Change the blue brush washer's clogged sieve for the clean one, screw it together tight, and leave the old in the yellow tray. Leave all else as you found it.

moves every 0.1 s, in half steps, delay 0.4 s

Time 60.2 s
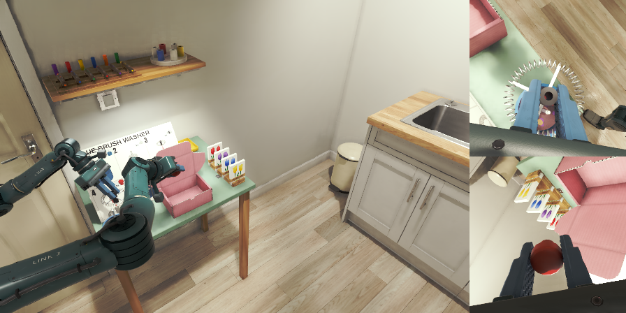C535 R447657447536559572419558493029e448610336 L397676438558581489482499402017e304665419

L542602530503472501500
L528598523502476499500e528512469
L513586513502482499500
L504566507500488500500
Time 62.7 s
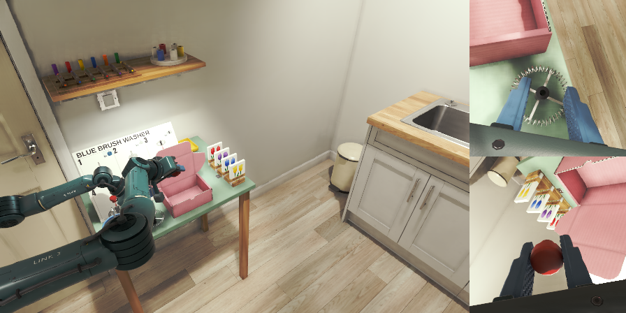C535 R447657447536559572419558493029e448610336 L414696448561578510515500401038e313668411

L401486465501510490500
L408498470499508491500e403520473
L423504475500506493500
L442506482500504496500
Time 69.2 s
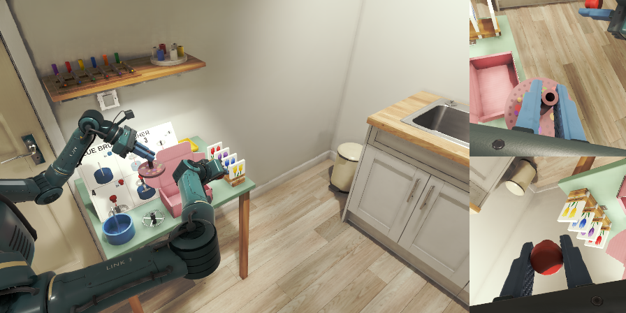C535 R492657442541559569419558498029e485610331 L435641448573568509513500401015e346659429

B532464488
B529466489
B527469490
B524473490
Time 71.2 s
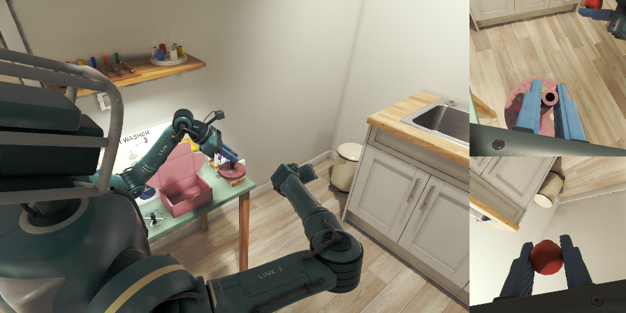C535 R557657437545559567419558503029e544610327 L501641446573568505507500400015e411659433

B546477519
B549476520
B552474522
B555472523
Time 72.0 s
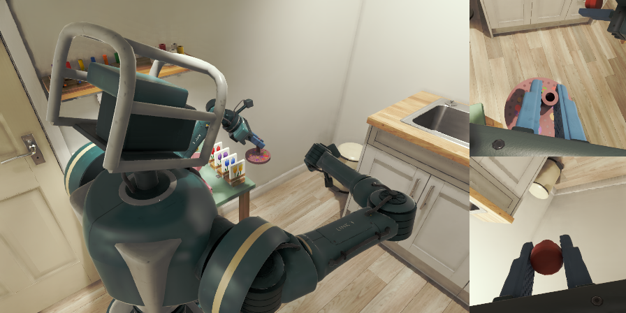C535 R583657467537559571419558494029e582610356 L526641470572568513518500402015e438659447

B566467528
B567467528
B569466528
B570466529
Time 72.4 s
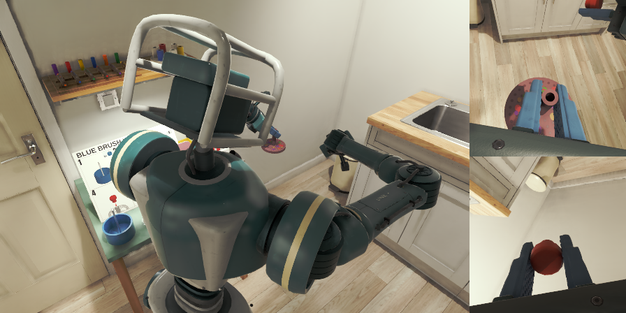C535 R599657489532559574420558488029e607610378 L542641488571568518525500403015e456659458

B571465530
B570465529
B570465529
B570465529
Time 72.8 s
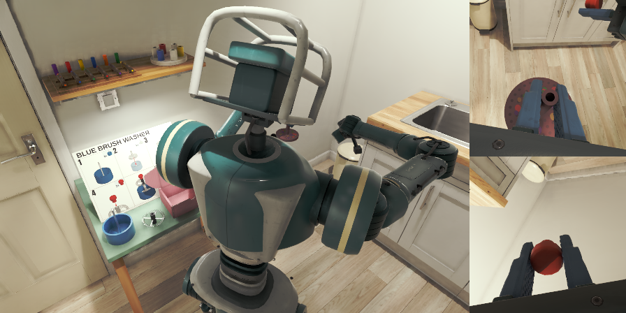C535 R615657515526559576421558481029e632610405 L558641509569568524533500406015e475659472

B571465530
B570466529
B568467528
B566467527
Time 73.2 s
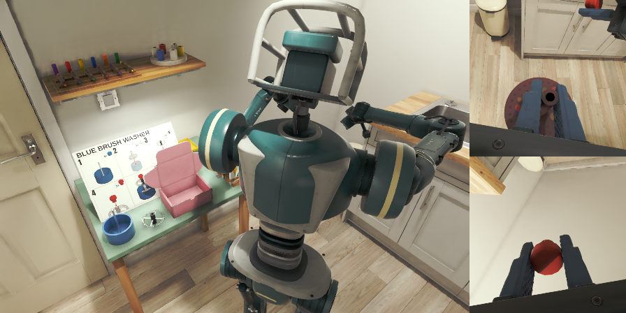C535 R629657542519559578423558475029e655610434 L573641531567568530541500409015e493659488

B565468527
B563469526
B560470525
B559470525
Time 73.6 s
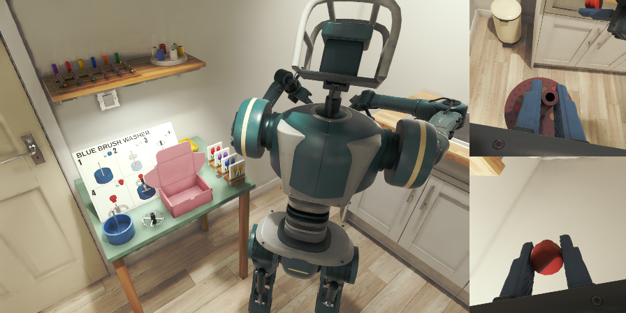C535 R640657570513559580425558468029e675610465 L585641555564568535548500412015e509659505

B556472524
B553474522
B550475521
B547476519
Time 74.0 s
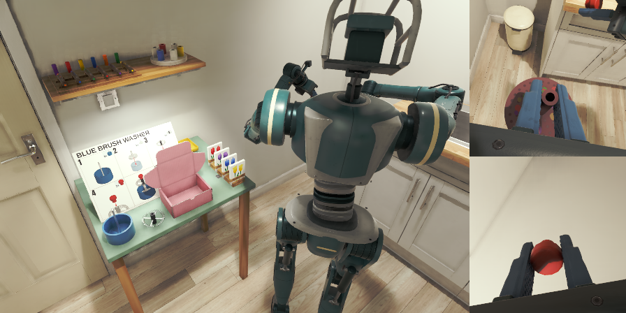C535 R648657596507559580428558463029e691610494 L595641577561568540555500416015e522659521

B543478518
B539480516
B535482515
B532484513
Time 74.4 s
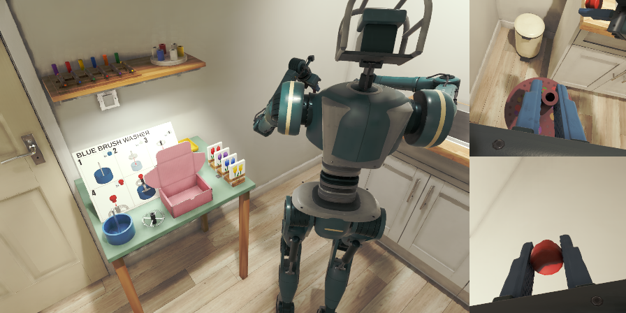C535 R654657618502559580430558459029e702610518 L601641596559568544560500420015e532659535

B528486512
B524488510
B519490508
B515492506
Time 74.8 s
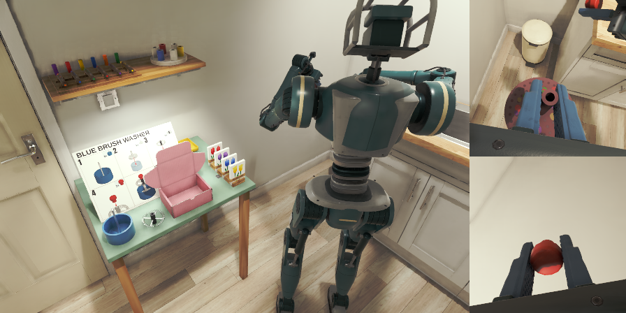C535 R657657634498559581432558456029e710610536 L605641609557568546563500422015e539659546

B510494504
B506497503
hold
hold
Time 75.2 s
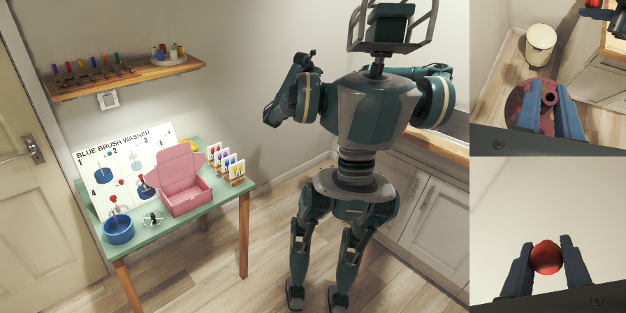C535 R658658643496559580433558454029e713610546 L607641617556568548565500424015e543659552

hold
hold
hold
hold
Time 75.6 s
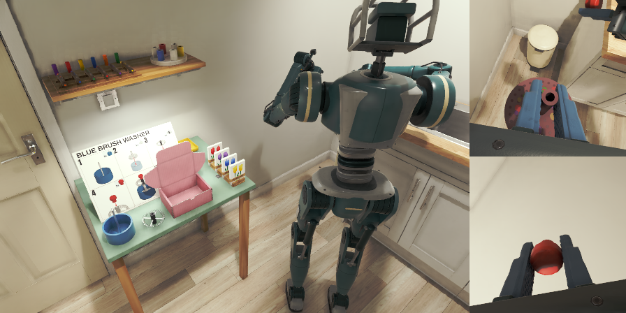C535 R658657644496559580433558454029e714610548 L607641618556568548565500424015e543659553

L486504504500492500500
L466510509500480500500
L430522516500470500500
L398532518500464500500
L378536517500464500500e447524453
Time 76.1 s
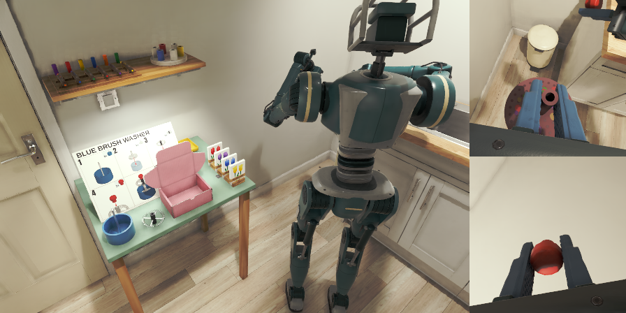C535 R658657644496559580433558454029e714610548 L607641618555568548566500425015e543659552

L375538512500464500500e448524447
L378538508498466501500e447518446
L376538504499466503500e448514443
L372538499501468502500e451514441
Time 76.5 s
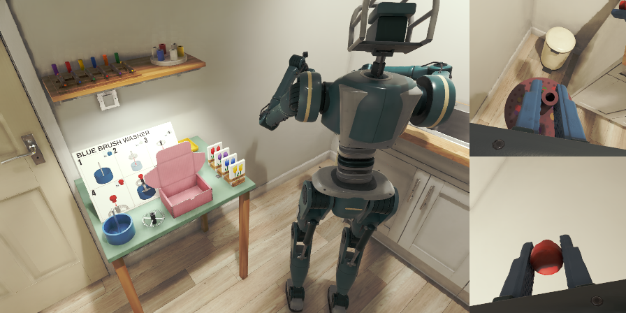C535 R658657644496559580433558454029e714610548 L591646621544568559581500441015e534663545

L374538494501470502500e456514438
L374536491500470500500
L376536490500470500500
L376536485498470501500
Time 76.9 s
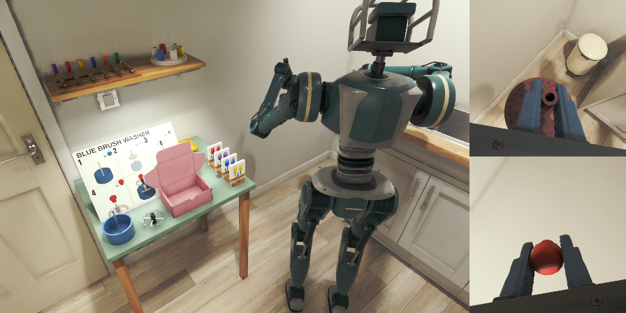C535 R658657644496559580433558454029e714610548 L566654623528568568592500462015e523667533

L376536483498470501500e477506444
L376536478501470502500e483508447
L375538477501470502500e486506447
L376536476498472501500e488502454
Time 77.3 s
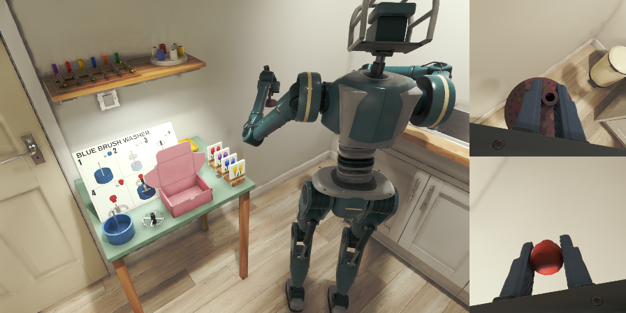C535 R658657644496559580433558454029e714610548 L540662621514568572598499482015e515668520

L377534473498472501500e489500460
L379534469500472500500e493502462
L380534466500472500500e493502466
L381534463500472500500e495500470
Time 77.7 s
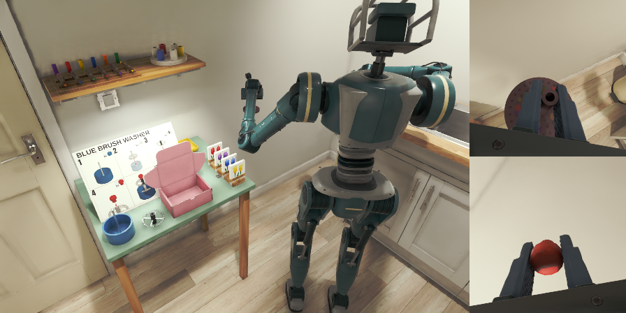C535 R658657644496559580433558454029e714610548 L514669617498568574600500503015e512669510

L380534462499472503500e494500475
L380534459499472503500e495498480
L382532458500472500500e493496485
L383532455500472500500e494494490
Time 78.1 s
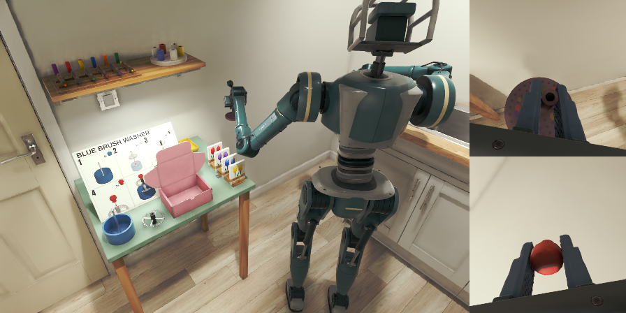C535 R658657644496559580433558454029e714610548 L489676611484568572598499522015e510669503

L386532453500472500500e492494495
L387532450498472501500
L388530449498470501500
L399526452501472502500
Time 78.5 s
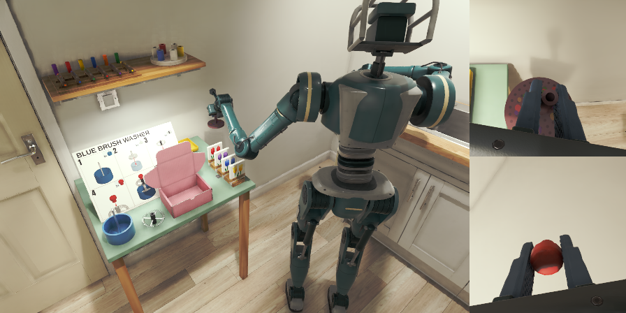C535 R658657644496559580433558454029e714610548 L464683603470568567591499541015e509669499

L415522458501474502500
L443514469500478500500
L468506482498484501500
L489502493498490501500
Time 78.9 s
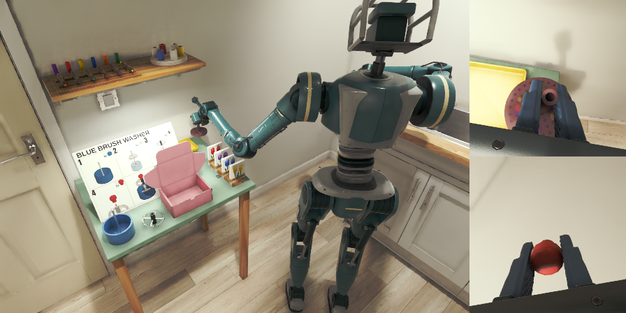C535 R658657644496559580433558454029e714610548 L440690593457568559581500559015e506667499

L497500499
hold
L500500500
L497504499
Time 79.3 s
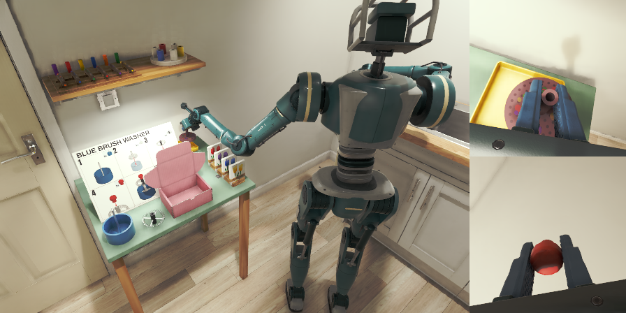C535 R658657644496559580433558454029e714610548 L429693587449568553572500569015e506666501

L487520498
L478540499
L473560498
L476568499
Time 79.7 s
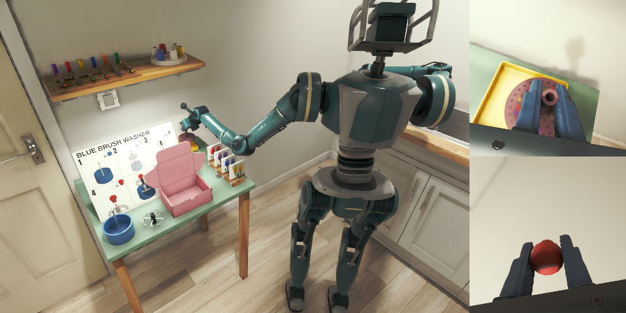C535 R658657644496559580433558454029e714610548 L429693587449568552572500570015e506666501

L486558500
L494542499
L502522499
L502508499
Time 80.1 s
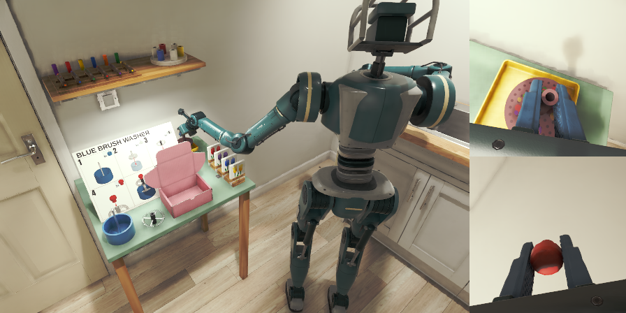C535 R658657644496559580433558454029e714610548 L424704587449568552572500570015e505665504

L501508497499500498500
hold
hold
L500500500500500500500
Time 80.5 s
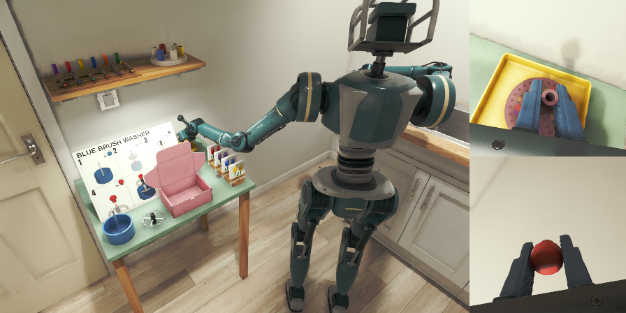C535 R658657644496559580433558454029e714610548 L423709587448567553571500570015e506665506

hold
hold
hold
L500502500500500500519
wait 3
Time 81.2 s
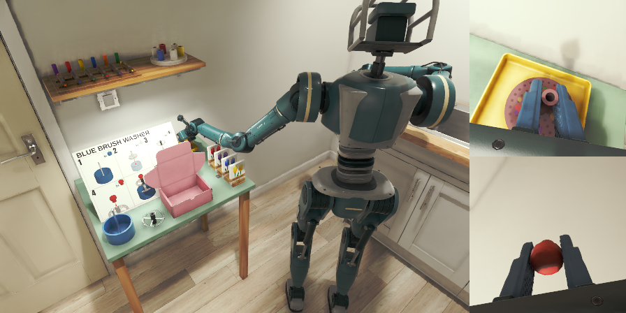C535 R658657644496559580433558454029e714610548 L423709587448567553571500570015e506665505

L500498500
L504480495
L511460488499502498500
L528444492499514498500
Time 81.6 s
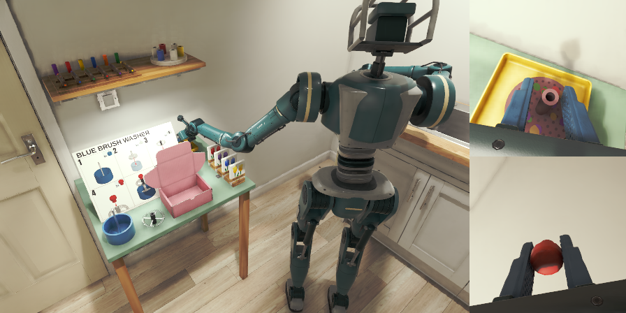C535 R658657644496559580433558454029e714610548 L423709587448567553572500570034e506665506

L548438501500528500500
L577438514500542500500
L603442521500550500503
L619448525500554500500e503500456
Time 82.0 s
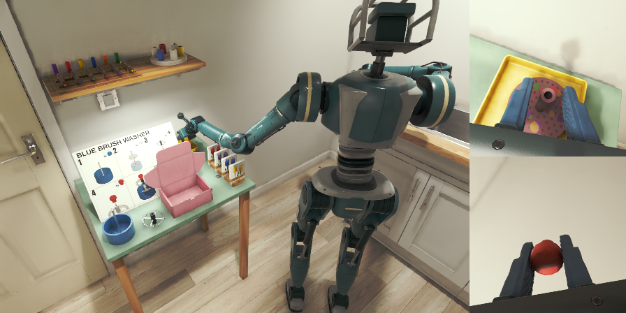C535 R658657644496559580433558454029e714610548 L426702586451568555574500567034e505665501

L627452522500554500500
L628456520502552499500
L629458519502550499504
L630458516501550497500
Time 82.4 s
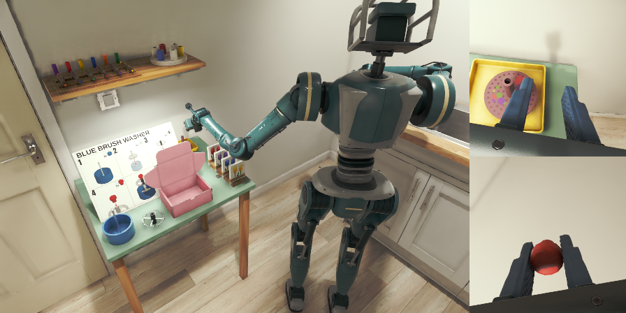C535 R658657644496559580433558454029e714610548 L445690589470568567592501540034e504664490

L630460511499550498500
L630460509500550500500
L631462506502548499500e497496502
L631460503501548497500e495496508
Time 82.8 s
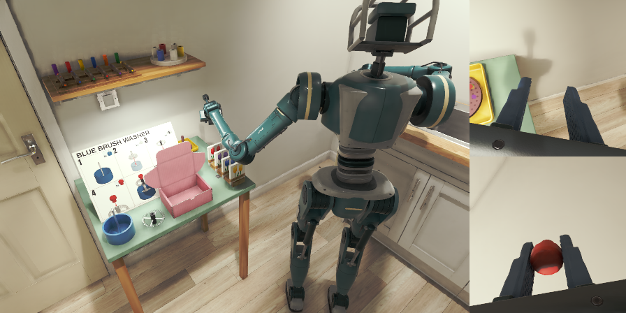C535 R658657644496559580433558454029e714610548 L472681592495568574600500506038e504663485

L632462500501548497503
L630462497500548500500
L631462494500548500500
L631462491499548498500
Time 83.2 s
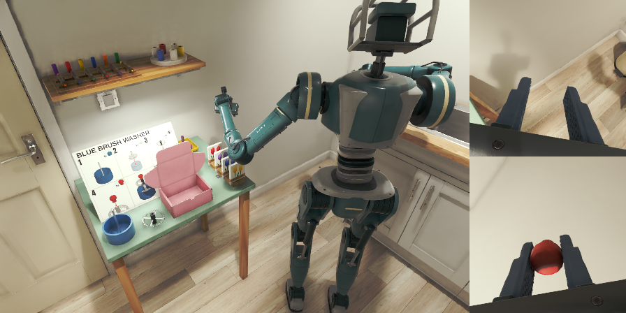C535 R658657644496559580433558454029e714610548 L499673593520568571596500473038e503662484

L631462487501548497500
L629464484501550497500
L625464481502552499500
L609470482502548499500e487480558
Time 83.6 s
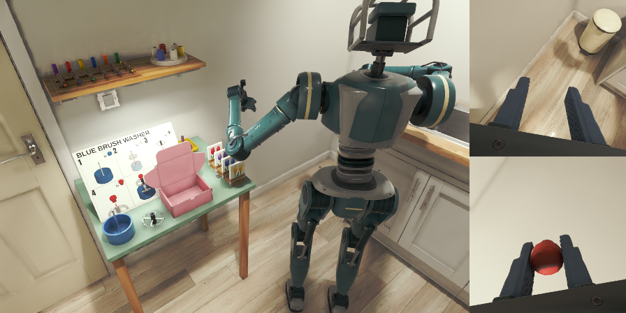C535 R658657644496559580433558454029e714610548 L525666591542568560582500443041e499659489

L584476483499540498500e492486552
L554484488499530498500
L526490493502520499500
L510496496502512499500
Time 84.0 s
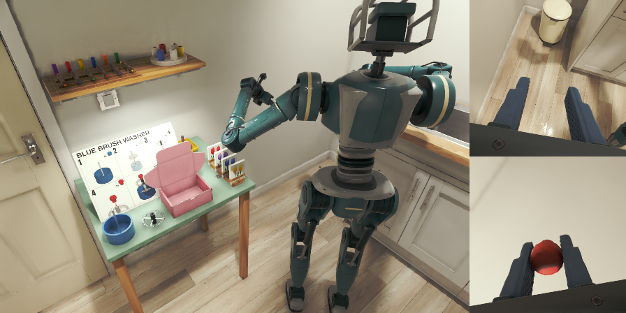C535 R658657644496559580433558454029e714610548 L550659587560568543558501418041e496654499

hold
hold
hold
B498501499
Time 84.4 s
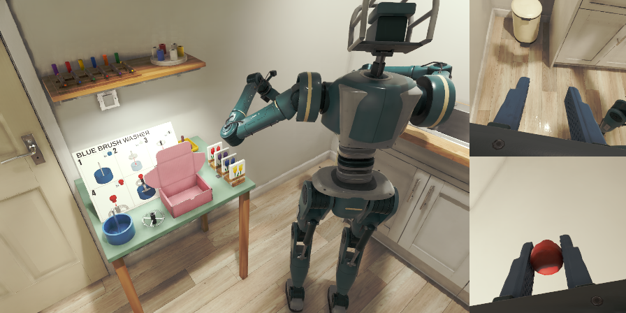C535 R658657644496559580433558454029e714610548 L558657585566568532544500410041e495653504

B495503498
L500500500 B490505497
B486507496
B481509494
B477512493
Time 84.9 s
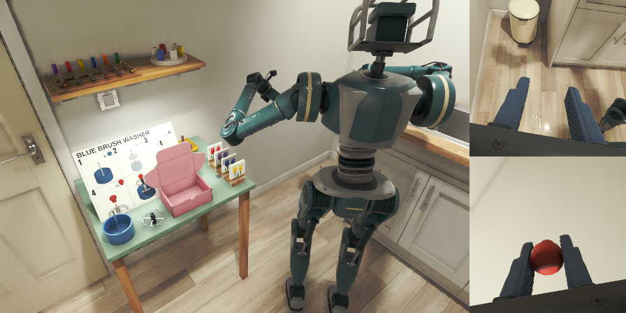C535 R658658644496559580433558454029e714610547 L558657585566568532543500410041e495653504

B472514491
B468516490
B464518489
B461520488
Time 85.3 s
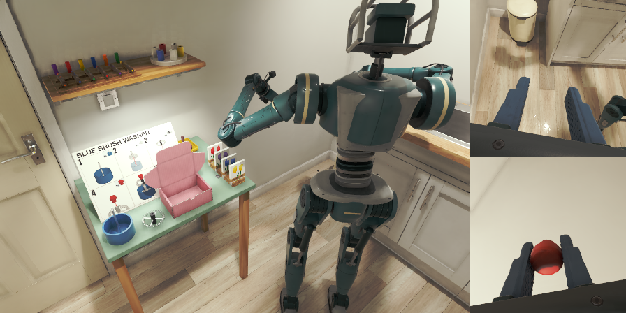C535 R657658637497559580432558455029e710610539 L555657580567568531542500409041e491653499

B457522486
B453524485
B450526484
B447527483
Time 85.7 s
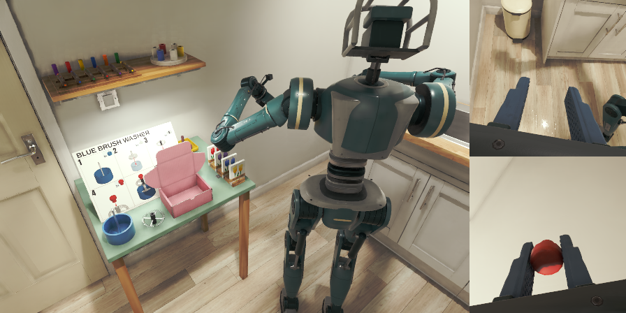C535 R653657623499559581431558457029e703610523 L550657569568568529539500408041e483653489

B445529482
B441530482
B440531481
B437533480
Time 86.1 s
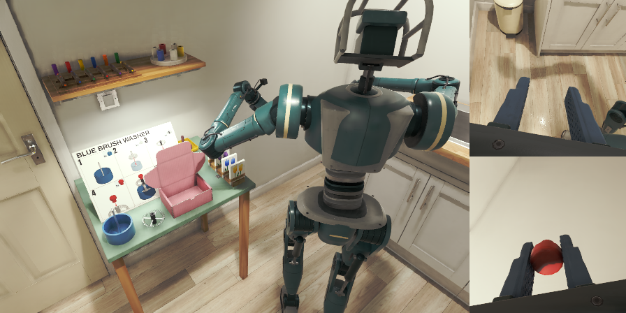C535 R647657603503559581429558460029e692610499 L541657553569568526535500406041e470653477

B435534479
B433535479
B433535479
B432535479
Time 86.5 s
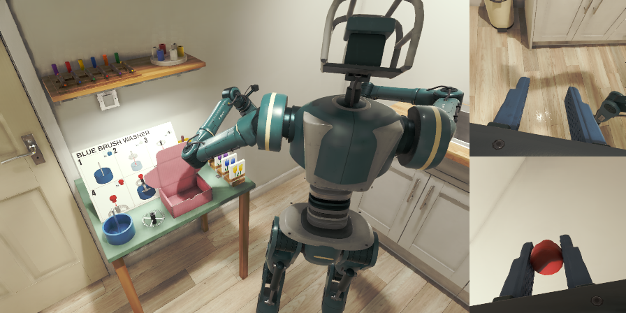C535 R638657578507559580427558464029e678610472 L530657534570568522530500405041e455653461

B431536478
B431536478
B430537478
B430537478
